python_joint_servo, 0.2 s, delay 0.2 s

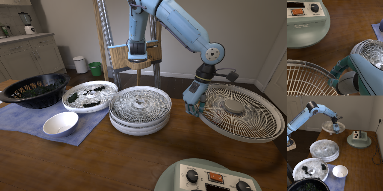R joints 28 46 39 90 132 -62 -50, 868 -118 135, 11 38 -92, -14 -91 -39, 4, tips 19 39 124, 23 60 125, 7 57 123, -10 43 56, -22 42 51. Torso joints 584. Camera 1125 -535 500, -73 42 -54, 51 86 -2
arm.servo_j([0.486, 0.809, 0.679, 1.573, 2.296, -1.078, -0.876])
arm.gripper.move(0.004)
arm.move_thumb(0.019, 0.039, 0.124)
arm.move_index(0.023, 0.060, 0.125)
arm.move_middle(0.007, 0.057, 0.123)
arm.move_ring(-0.010, 0.043, 0.056)
arm.move_little(-0.022, 0.042, 0.051)
torso.move(0.584)

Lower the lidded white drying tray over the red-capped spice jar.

arm.servo_j([0.504, 0.780, 0.677, 1.643, 2.273, -1.004, -0.834])
arm.gripper.move(0.000)
arm.move_thumb(0.024, 0.082, 0.096)
arm.move_index(0.019, 0.034, 0.113)
arm.move_middle(0.006, 0.047, 0.119)
arm.move_little(-0.021, 0.042, 0.051)
